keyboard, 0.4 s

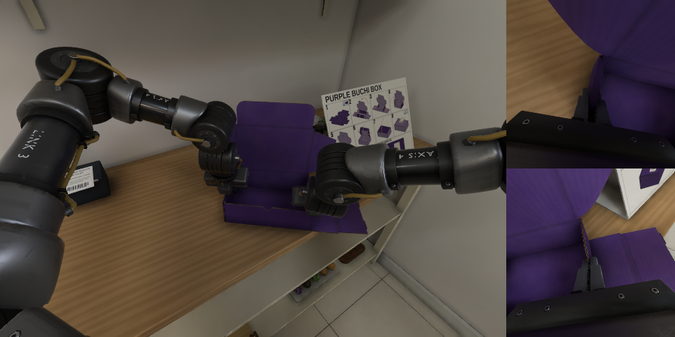R 162 460 464, 9 71 70, 99 0 -13, 2. L -64 465 510, 6 89 46, 99 0 -12, 9. Base. Head 23 37. Camera 504, 0 60 80, 100 0 0

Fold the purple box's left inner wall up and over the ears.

R> x2 L> f8 x1
